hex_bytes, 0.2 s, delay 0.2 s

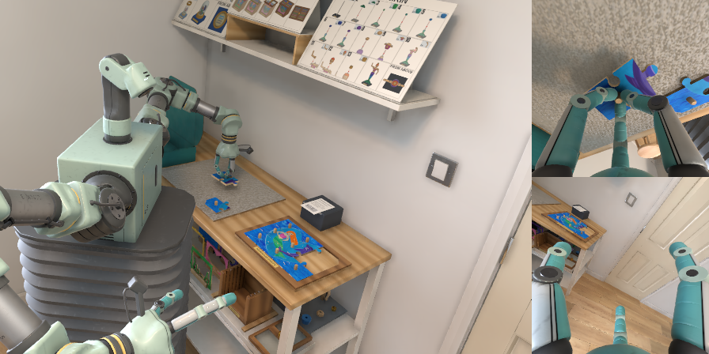R -36 566 559, 70 19 68, 70 -2 -71, 142, tips 0 -82 147, 71 41 147, -71 41 147. L -66 817 1626, 0 100 0, 60 0 -80, 7, tips 0 9 146, 12 -7 146, -10 -6 146. Base. Camera 1710, 6 44 89, 99 -12 0

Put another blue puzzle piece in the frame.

7FE8048028008008000008008008008008008008008008006AAA908058087FF421FFF8007DF7EA7D68227DE82C8207E3800800800
